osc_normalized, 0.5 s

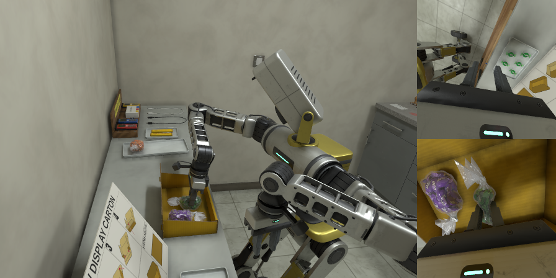R 388 -147 37, 18 -4 -98, -21 -98 0, 19. L 330 260 182, -1 0 -100, 100 -2 -1, 36. Base. Camera 680 689 733, -35 -83 -44, -93 36 5

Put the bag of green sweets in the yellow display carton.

[-0.001, 0.000, 0.002, 0.000, 0.000, 0.000, -0.08, 0.000, 0.000, 0.000, 0.000, 0.000, 0.000, 0.35, 0.000, 0.000, 0.000]
